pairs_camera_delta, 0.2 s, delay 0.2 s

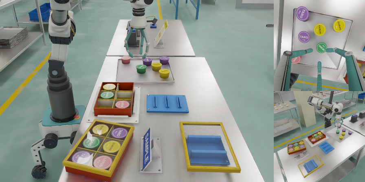R 10 -186 1324, 1 87 49, -32 47 -82, 55, tips 0 -34 200, 29 17 200, -29 17 199. Base. Camera 598, -1 -87 -50

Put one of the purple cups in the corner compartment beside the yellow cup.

position x=+40 y=-31 z=+66 rotation rx=+0.7 ry=+11.7 rz=+6.8 grip=-1 thumb thumb_x=+0 thumb_y=+0 thumb_z=+0 index index_x=+0 index_y=+0 index_z=+0 middle middle_x=+0 middle_y=+0 middle_z=+0 | base forward=+0 left=+0 turn_left=+0.0
